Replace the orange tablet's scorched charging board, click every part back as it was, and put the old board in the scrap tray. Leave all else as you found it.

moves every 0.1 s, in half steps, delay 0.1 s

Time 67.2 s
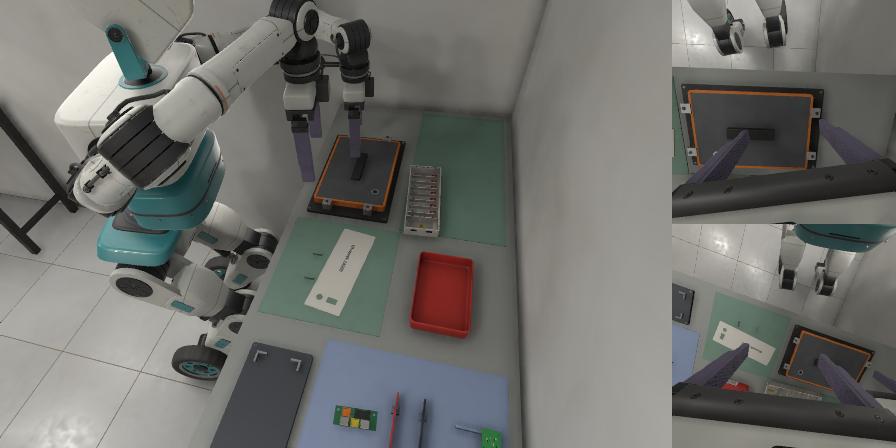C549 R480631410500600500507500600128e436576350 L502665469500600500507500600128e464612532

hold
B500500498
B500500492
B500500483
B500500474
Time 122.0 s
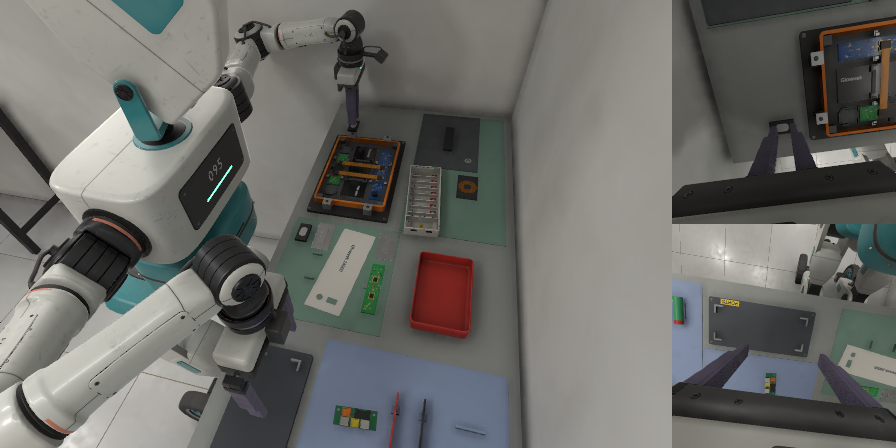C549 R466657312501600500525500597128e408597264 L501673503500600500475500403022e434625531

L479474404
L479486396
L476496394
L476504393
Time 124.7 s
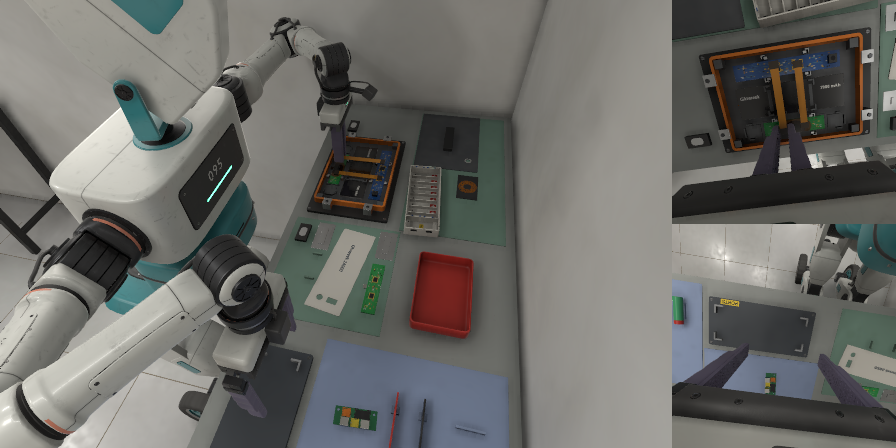C549 R466657312501600500525500597128e408597264 L491671459500600500475500403015e459620525

L530480560
L537492579500500500500
L541496586
Re500500500 L542498588e467512509
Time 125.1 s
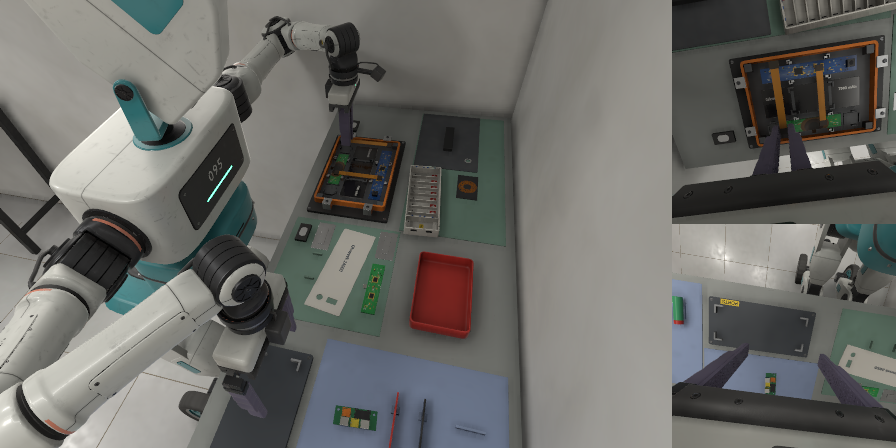C549 R466657312501600500525499597128e408597264 L497667471499600499475499403015e452621528

L542500588
L543504587
L542520588
L540536584
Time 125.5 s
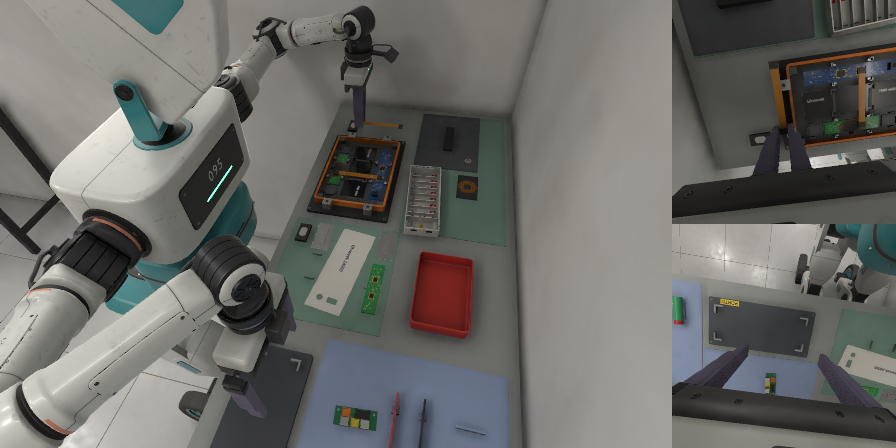C549 R466657312501600500525499597128e408597264 L506667491499600499475499403015e446622529

L533544565
L523544545
L513536523
L504526507
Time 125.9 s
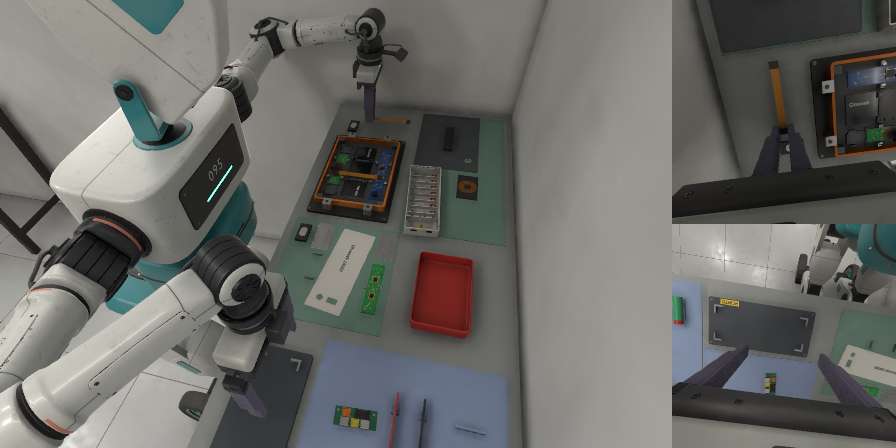C549 R466657312501600500525499597128e408597264 L513675505499600499475499403015e444623529

L499518498
L501512498
hold
L500504500500500500510
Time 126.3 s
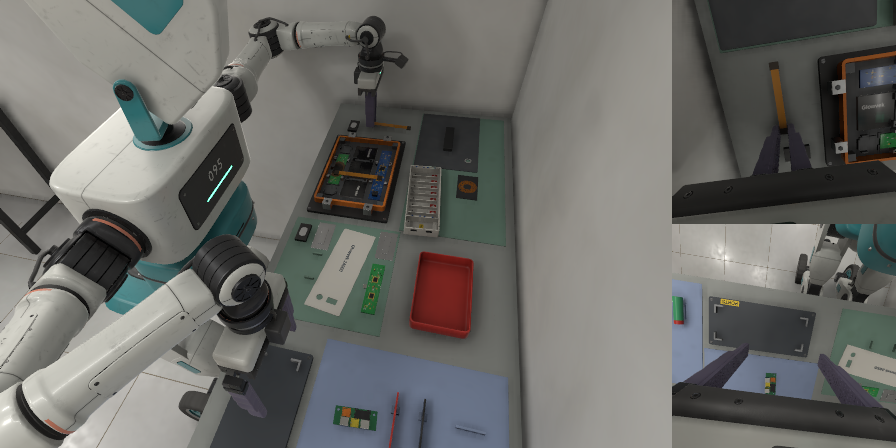C549 R466657312501600500525500597128e408597265 L514680506500600500475500403015e443623530

L498502501500500500505
hold
hold
hold
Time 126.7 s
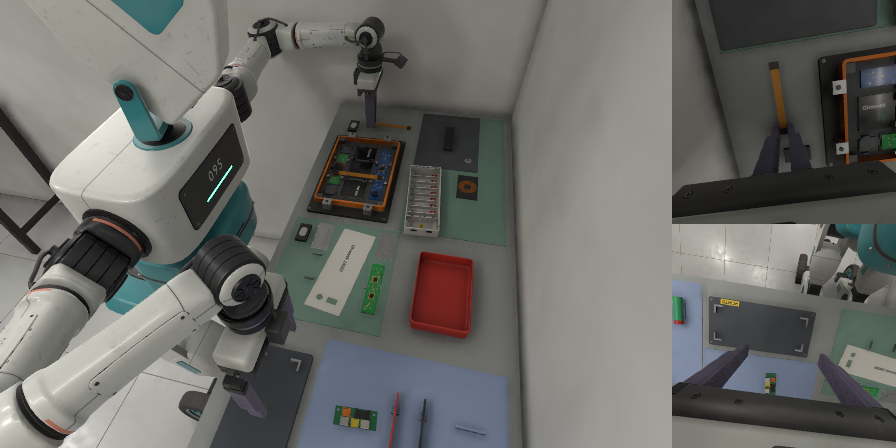C549 R466657312501600500525500597128e408597265 L514680506501600500475500403015e443623530

hold
hold
hold
L500480500
L499460496500500500503
